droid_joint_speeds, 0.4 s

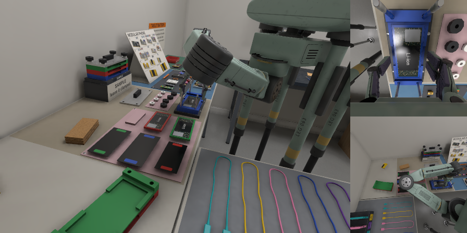R joints -18 107 68 142 -117 -90 7, 369 -233 57, 0 0 -100, 72 -69 0, 86. Torso joints 605. Base. Camera 866 466 381, -45 -76 -46, -88 47 9

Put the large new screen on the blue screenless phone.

[-0.44, -0.08, -0.41, -0.27, -0.25, -0.44, 0.53, 0.28, -0.002, 0.000, 0.000, 0.000]
